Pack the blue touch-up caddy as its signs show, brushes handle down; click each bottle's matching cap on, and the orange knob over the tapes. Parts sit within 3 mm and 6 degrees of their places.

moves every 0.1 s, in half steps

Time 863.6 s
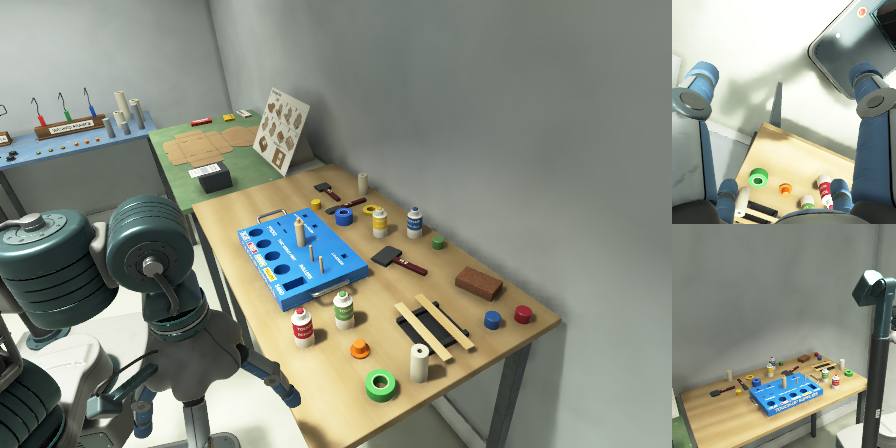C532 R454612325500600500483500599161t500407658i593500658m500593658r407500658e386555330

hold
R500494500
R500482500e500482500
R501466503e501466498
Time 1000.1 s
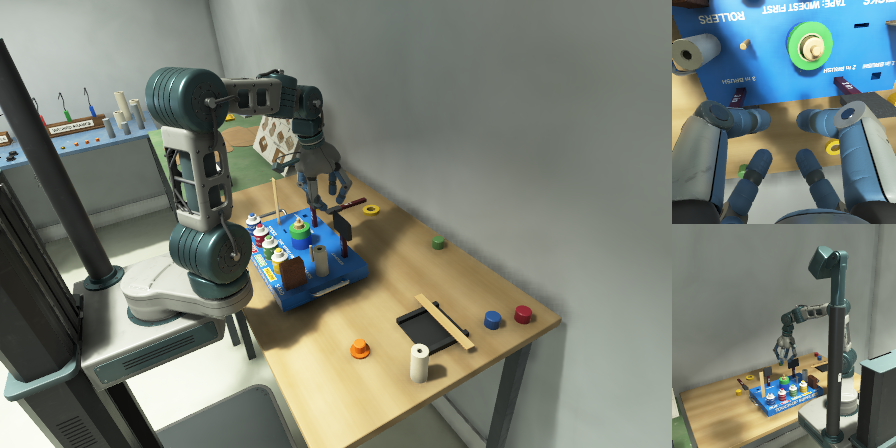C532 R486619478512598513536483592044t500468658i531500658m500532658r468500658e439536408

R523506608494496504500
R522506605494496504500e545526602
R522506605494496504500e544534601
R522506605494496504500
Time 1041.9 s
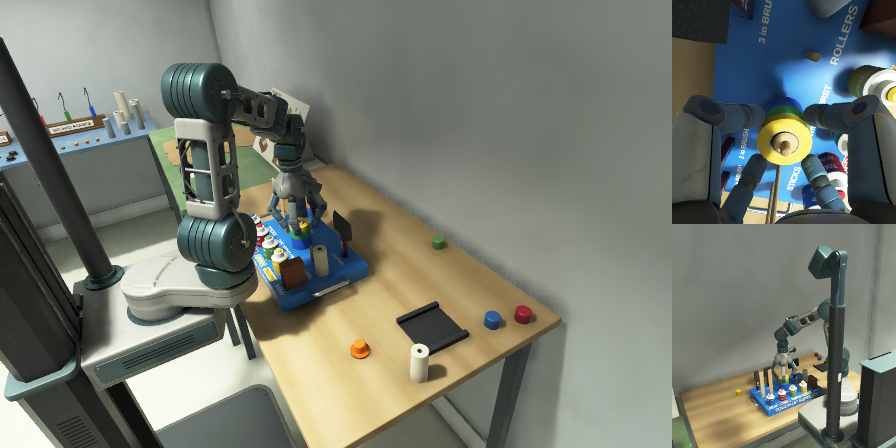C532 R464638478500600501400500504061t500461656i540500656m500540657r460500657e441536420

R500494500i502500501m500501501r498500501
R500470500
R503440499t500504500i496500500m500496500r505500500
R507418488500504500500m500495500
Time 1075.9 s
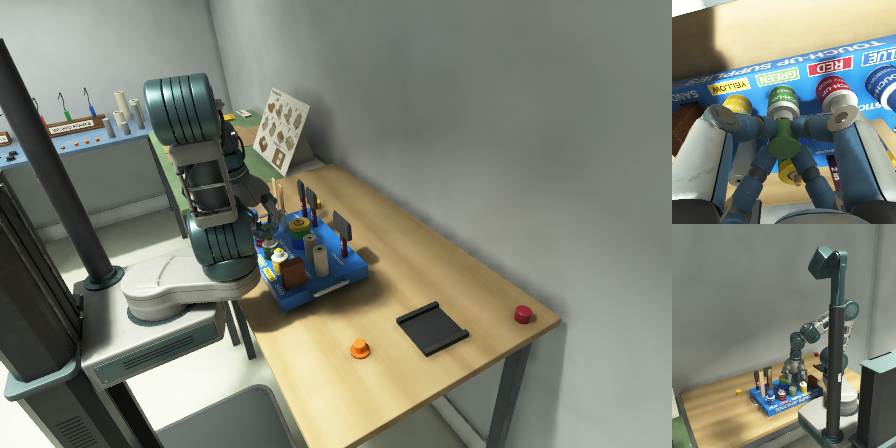C532 R444634467523597509545481587026t500478655i522500656m500523656r477500656e440537399

R500512500i465499476r535499477e490494509
R500516500i464499476r535499477e488492512
R498518499i464499476r535499477e488494512
R498520499i464499476r535499477e491498511
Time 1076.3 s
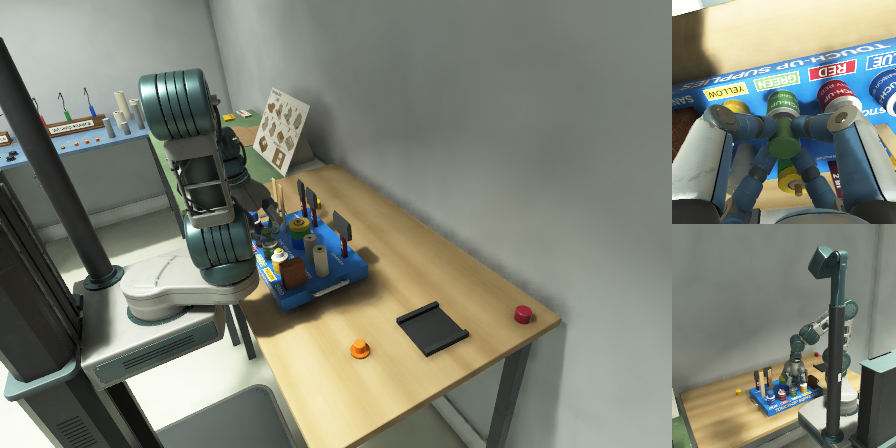C532 R444637467523597509545481587026t500478655i522500656m500523656r477500656e438535401

R500518500i464499476r535499477e493498510
R500516500i464499475r535498477e493498512
R500518500i464498475r535498477e492498514
R501522498t500522488i462498473m500464476r537498474e492500514
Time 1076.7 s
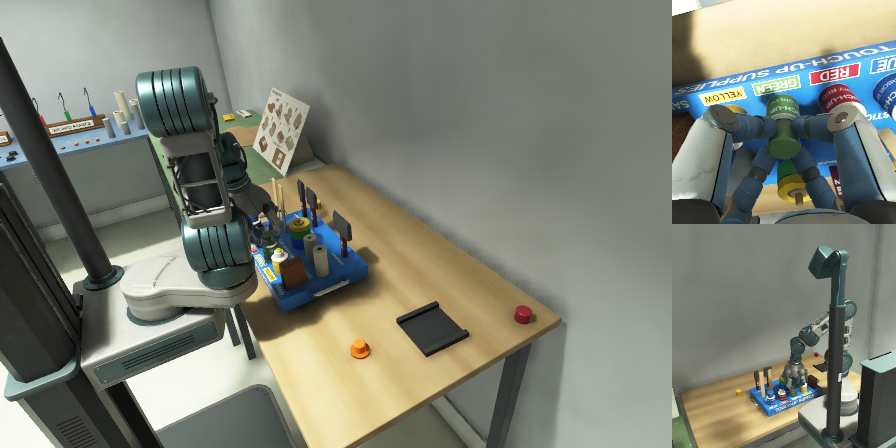C532 R444640467523597509545481587026t500478655i522500656m500523656r477500656e437535403

R501528498t500525485i459499468m500460471r541499469e490500518
R500530500t500529481i456500465m500456464r545500464e491502520
R500532500t500530480i455500462m500454461r546500461e491502522
R500522500i455500463m500454462e492502514
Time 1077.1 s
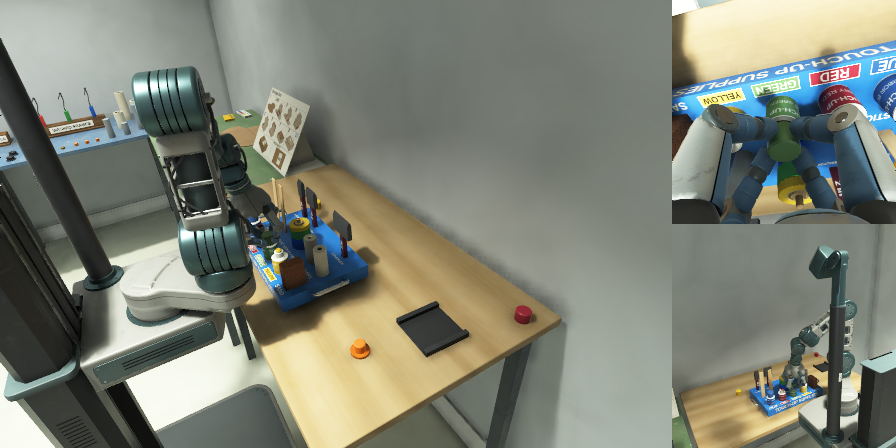C532 R444641467523597510546481587025t500479654i521500655m500522656r477500656e435535404

R501510498e494502504
R501502498e496502500
R500494500e494500498
R500488500e495498496
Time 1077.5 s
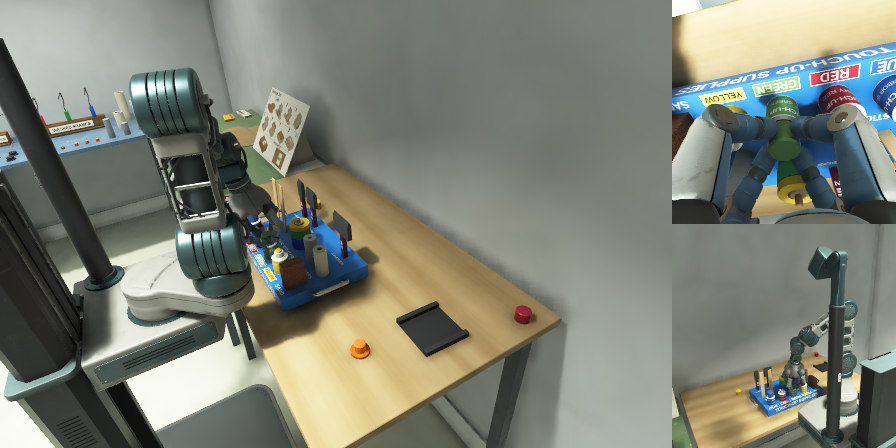C532 R444640467522597509545482587025t500478654i521500655m500522656r478500656e434535403

R502484501t500528483i457500466m500456465r544500465e497498492
Rt500523487i463500473m500462473r539500473e498500495
R500496500t500520489i466500477m500466477r535500477
hold
Rt500521489
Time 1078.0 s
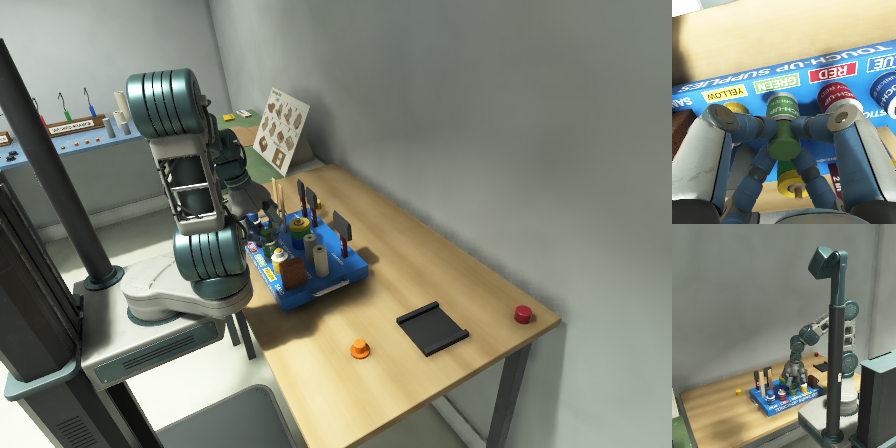C532 R444638467522597509545481587026t500478654i522500655m500522656r477500656e434535401

Rt500520490i468500479m500468479r533500479
R500508500t500518491i471500482m500471482r530500481
R500514500t500513494i478500488m500478488r523500488
R500512500t500505498i492500497m500492497r508500497
Rt500499500i501500500m500501500r499500500
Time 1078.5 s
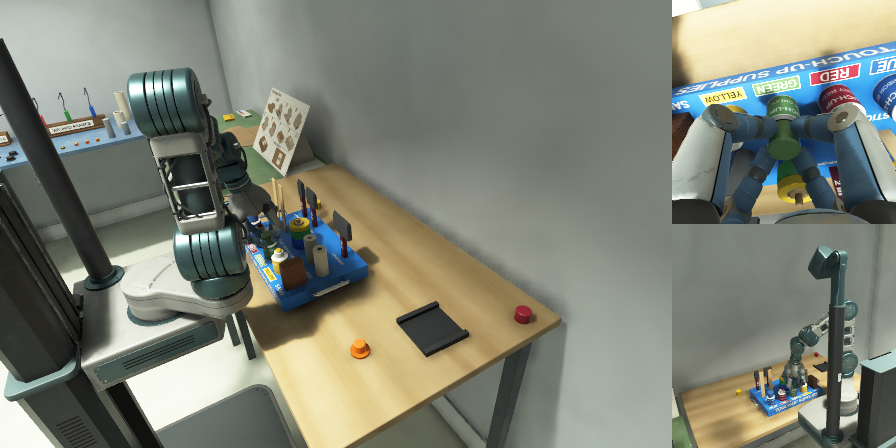C532 R444640467522597509545481587027t500477655i522500656m500523656r477500656e434535403

Rt500498500i502500500m500502500r498500500
hold
hold
R500494500t500498499i502500499m500501499r499500499
R502468501r498500499
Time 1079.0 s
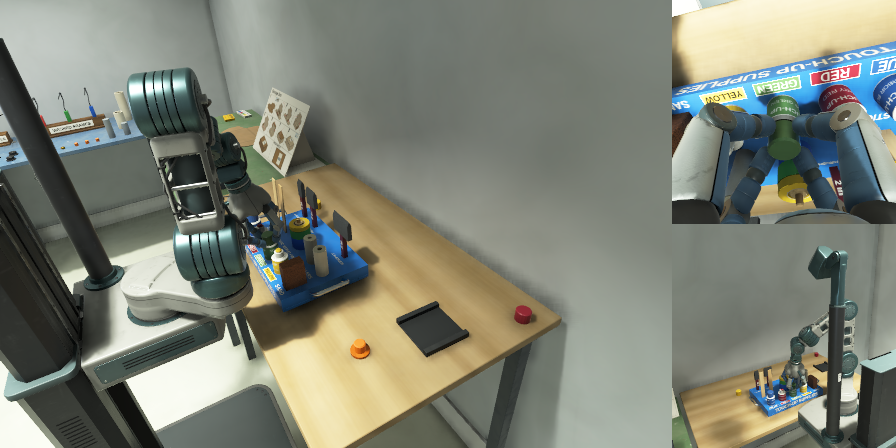C532 R444640467522597509545481587032t500475655i525500656m500526656r474500656e434535402

R504438500t500499500i501500500
R513414495t500501500
R526402489498500499500t500498502i503500501m500503501r497500501
R550408480t500496502i504500501m500504501r496500501
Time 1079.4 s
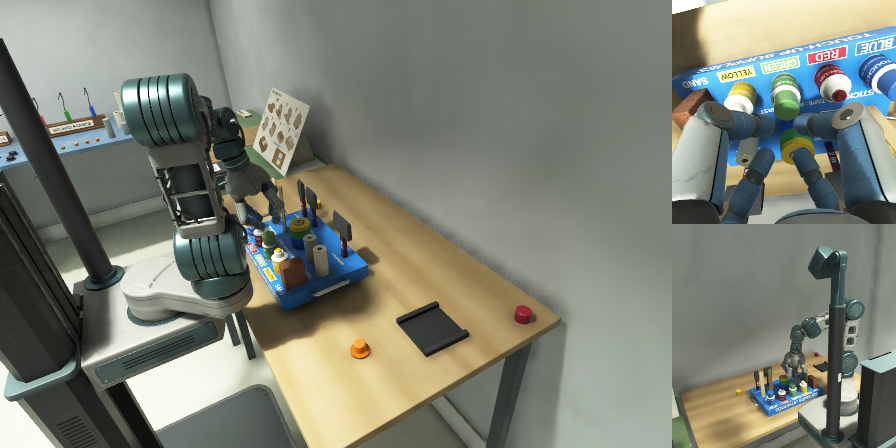C532 R446626466522597510545481587033t500474654i526500655m500527655r472500656e435535393

R571428472497502497500t500495503i505500502m500504502
R590458462m500503501r498500501
R600484460t500498501m500502501
R605506458497502497500r499500501
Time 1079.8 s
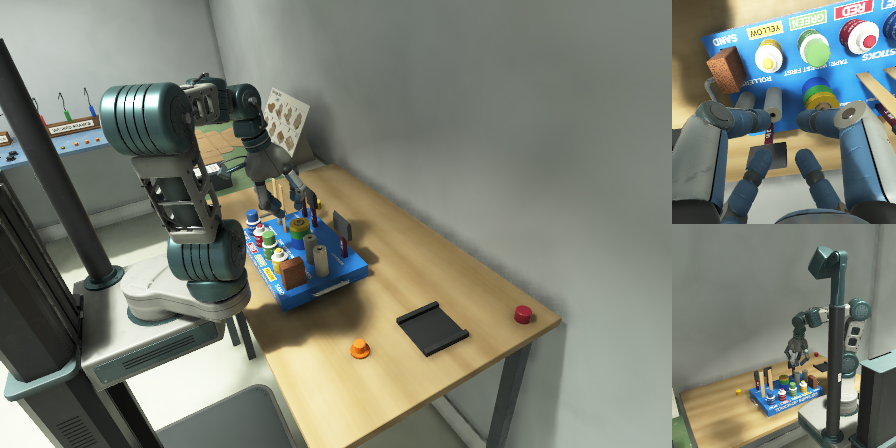C532 R464613458523597508545482587043t500469657i531500657m500531657r469500657e431536386

R605520458i501500500
R603526457497502497500m500501500
R603526457
R603528457499502497500
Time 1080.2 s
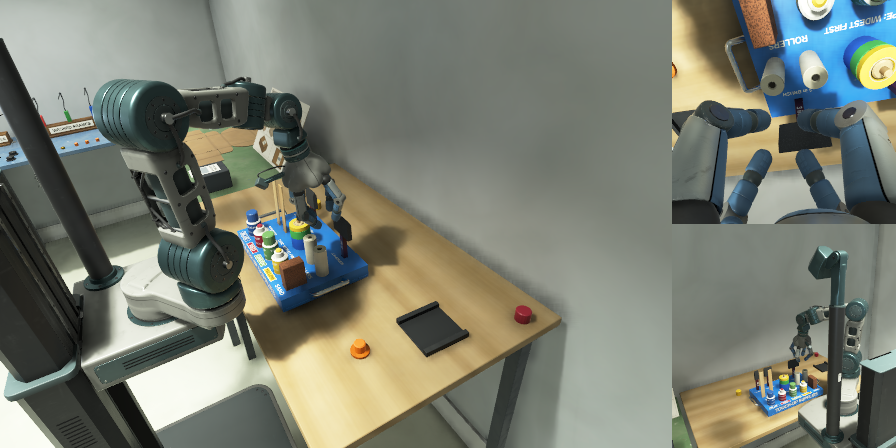C532 R486617450524597506546483587044t500468657i532500657m500532657r468500658e429535390

R603528457499504497500
R603528457
R603528457500502496500
R602528459498502495500
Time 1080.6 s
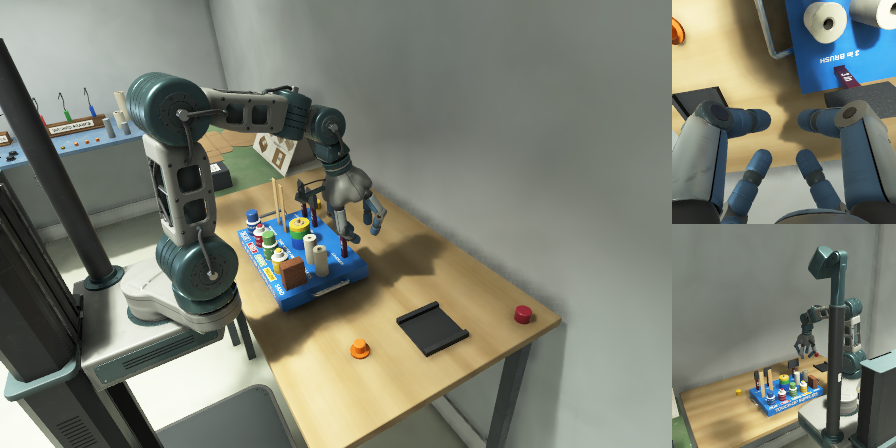C532 R508623441525597505547483587045t500468657i532500657m500532657r468500658e437536397

R602528459
R602528459
R603528457497502497500
R603528457e573534507
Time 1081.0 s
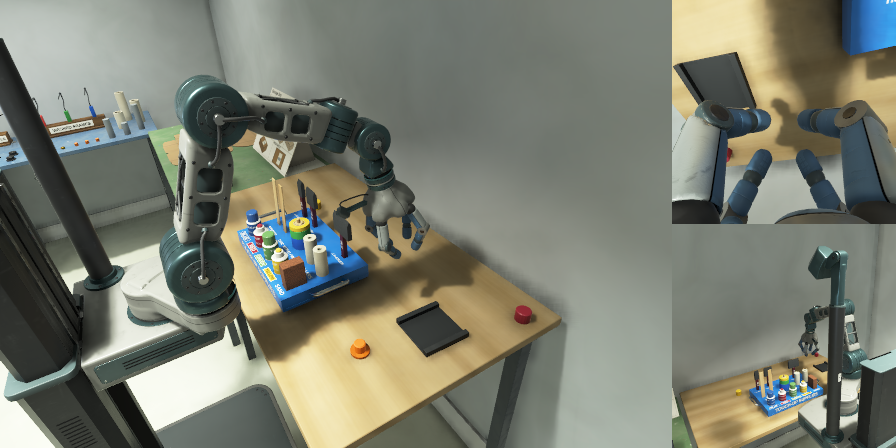C532 R529629432526596503548484586045t500468657i532500657m500532657r468500658e451539402

R604528460498502495500
R603528457
R603528462
R603530462499502497500
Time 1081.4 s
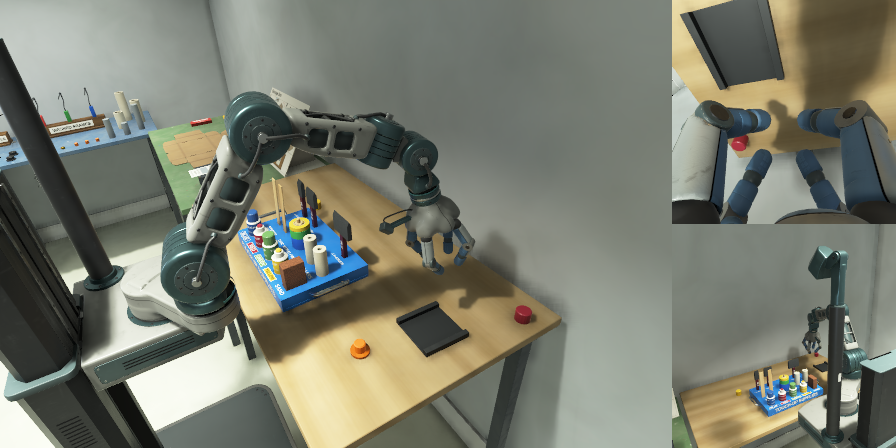C532 R548634424527596502548484586045t500468657i532500657m500532657r468500658e468548403

R602530459497502497500
R602530459498502495500
R602532461
R601538463498502495500
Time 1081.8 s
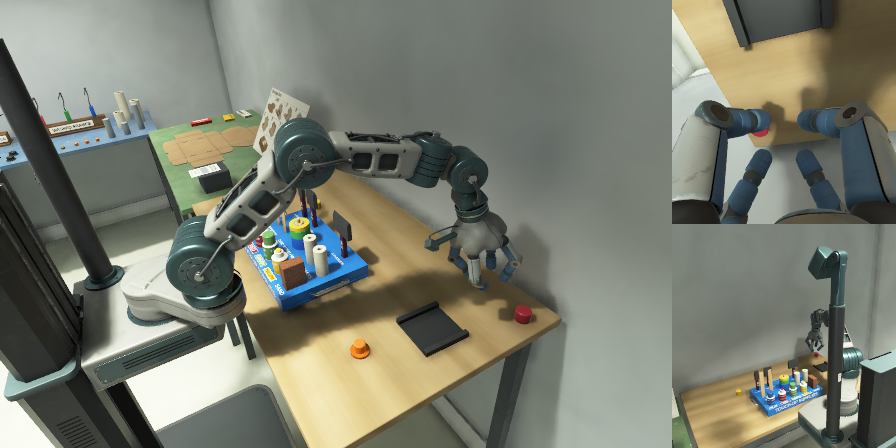C532 R570640415529596501549485586045t500468657i532500657m500532657r468500658e484562404

R594544464
R572546474
R546544483
R522528494
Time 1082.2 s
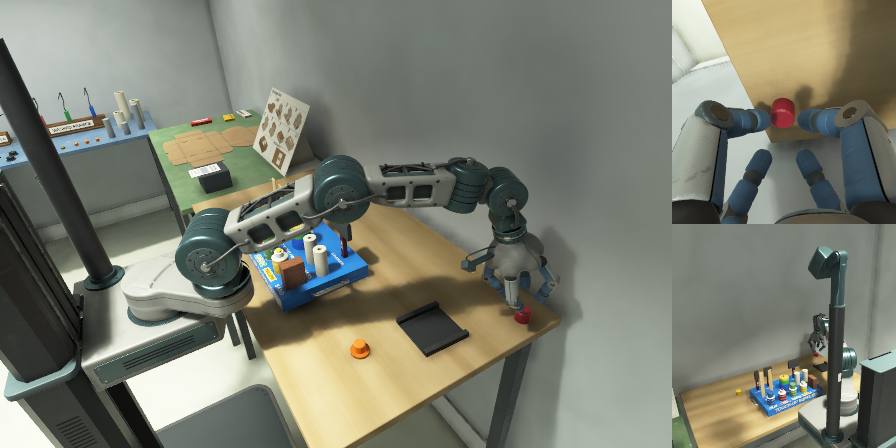C532 R588650408530596500550485585045t500468657i532500657m500532657r468500658e497579405

hold
R502500501
hold
hold
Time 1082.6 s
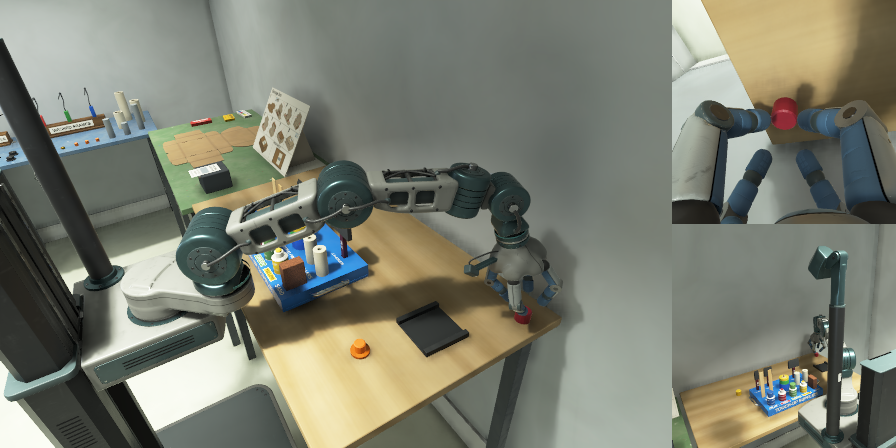C532 R589651408530595500550485585045t500468657i532500657m500532657r468500658e497581405

R501526498498502499500
R502550496
R503554499
R502538501
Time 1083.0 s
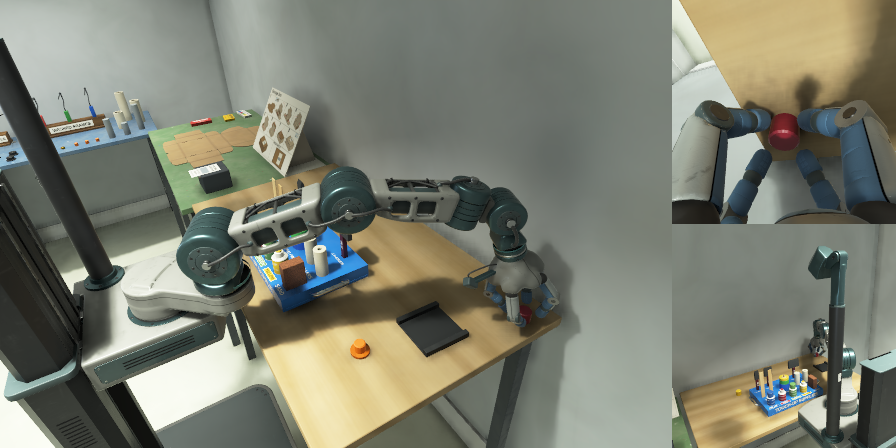C532 R589660407530595499550485585045t500468657i532500657m500532657r468500658e498584406

R500520500
hold
Ri502500501
Rt500506500i497500501m500494500r506500500
Rt500512500i491500501m500488500r512500500
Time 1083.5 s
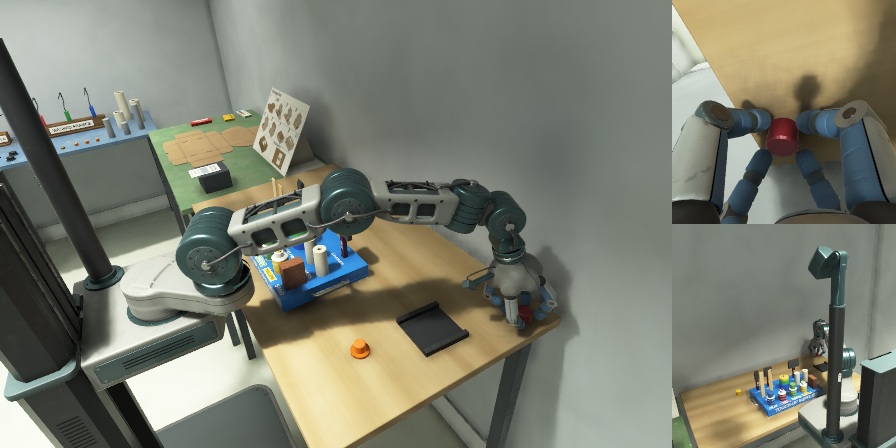C532 R589661407530595499550485585042t500470658i529500656m500531657r469500658e499585406

Rt500510500i491500501
Rt500506497i493500498m500491496r510500496
Rt500513492i482500490m500480489r522500488
Rt500521488i470500481m500468480r533500479
